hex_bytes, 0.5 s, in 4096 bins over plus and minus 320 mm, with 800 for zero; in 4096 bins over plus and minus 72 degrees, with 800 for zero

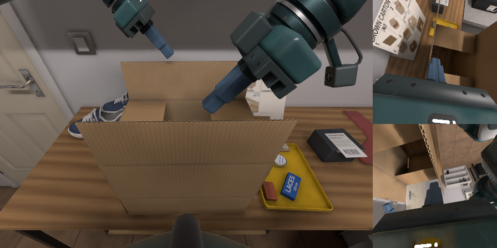R 39 148 211, -62 79 1, -1 0 -100, 0. L -45 143 419, 62 79 0, -1 0 -100, 0. Base. Head 0 42. Camera 546, 0 67 74, 100 0 0

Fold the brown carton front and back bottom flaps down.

7B48FC8457F6811800FFF84E7058448077F3802FFF800800800800800
